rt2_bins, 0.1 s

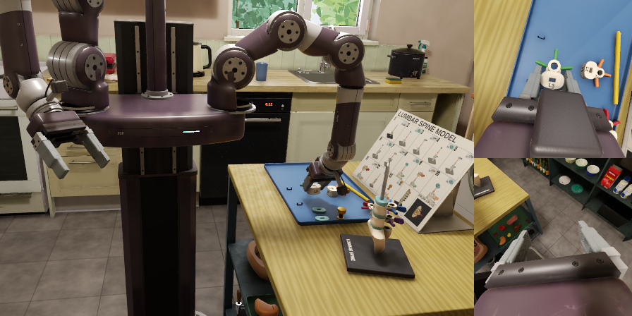R 298 -163 303, 58 53 -62, 74 -65 13, 94. L -28 498 63, -61 -3 -79, -5 100 0, 45. Base. Camera 1101 -47 627, -90 23 -36, 22 97 4

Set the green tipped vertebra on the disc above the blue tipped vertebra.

0 128 128 128 128 128 128 0 135 130 136 129 129 114 160 128 128 128
